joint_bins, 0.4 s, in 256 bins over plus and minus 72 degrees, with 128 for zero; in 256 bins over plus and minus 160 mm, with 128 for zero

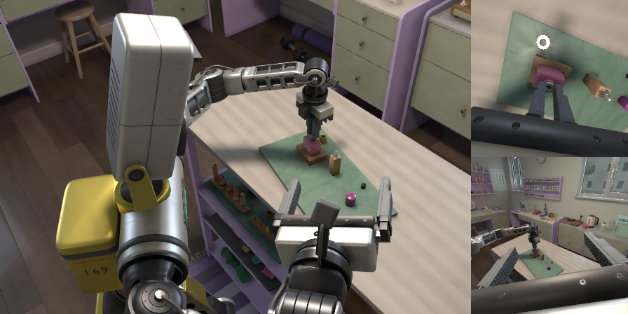R joints 69 47 6 114 -69 83 -8, 339 -204 536, 42 90 -9, 89 -39 25, 110. L joints 63 60 -55 84 -104 100 42, 474 397 102, 0 0 -100, 39 -92 0, 14. Torso joints 410. Base. Camera 183 -608 1008, 4 72 -69, 99 -13 -8

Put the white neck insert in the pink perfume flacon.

129 128 127 128 128 128 128 255 127 127 127 127 127 127 128 23 127 128 128 128
